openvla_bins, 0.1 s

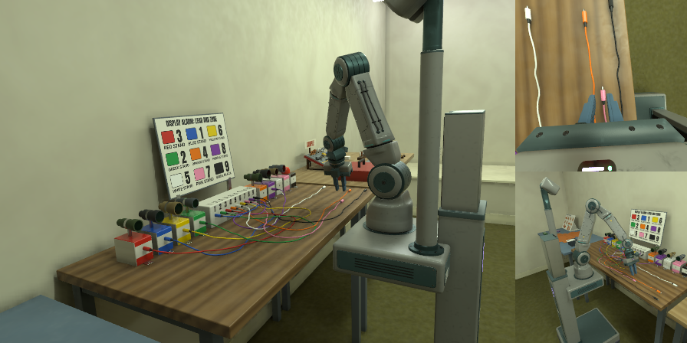R 362 71 1574, 23 86 45, 85 5 -53, 20. Base. Camera 440, -5 -98 -18

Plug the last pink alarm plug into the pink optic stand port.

128 128 128 128 128 128 47 128 128 128
